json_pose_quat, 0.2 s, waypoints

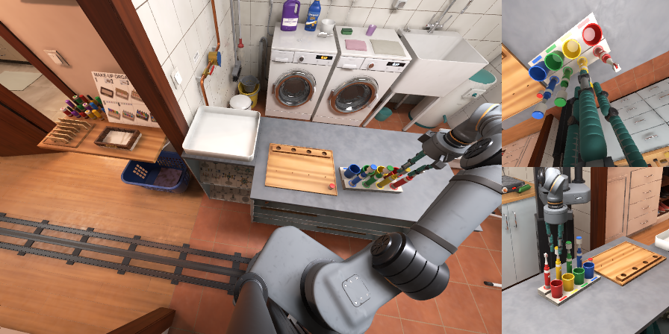R 670 -144 203, 0 0 -100, 65 -76 0, 33. Base. Camera -5 207 839, 41 29 -87, 57 -82 0
{"arm": {"position": [0.670, -0.144, 0.203], "rotation": [0.000, 0.938, 0.346, 0.000], "gripper": 0.033}, "base": [0.000, 0.000, 0.000]}

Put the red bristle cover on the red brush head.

{"arm": {"position": [0.669, -0.143, 0.224]}}
